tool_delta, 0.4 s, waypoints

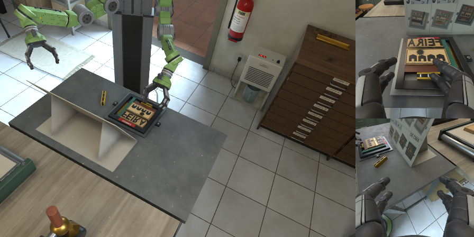R -541 868 1066, 44 60 -67, -83 0 -55, 104, tips 18 -60 147, 18 60 147, -18 59 147, -18 -60 147. L 4 949 943, -35 57 -75, -89 5 45, 74, tips 18 45 147, 18 -45 147, -18 -54 146, -18 44 146. Base. Camera 1007, 10 74 67, 99 -14 0

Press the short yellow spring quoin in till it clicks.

R504494509503500498501t500499500i500500500m500500500r500500500 L491501505501497502515t500508500i500492500m500501500r500511501 B500500500
